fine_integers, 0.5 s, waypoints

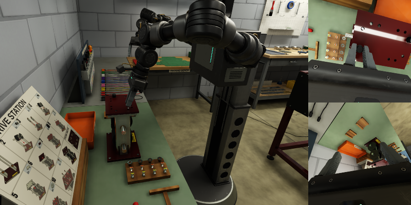R 455 -333 1122, 25 40 -88, -85 53 0, 100. L 581 224 1042, 34 -1 -94, -1 -100 0, 17. Camera 667 950 1394, -24 -87 -43, -97 24 4
45461,-33336,112242,-12992,23580,3276,9963,58100,22391,104202,30883,-166,5491,1707

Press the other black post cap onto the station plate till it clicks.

45448,-33328,112249,-12982,23585,3273,9963,58163,22409,102347,30884,-156,5498,727
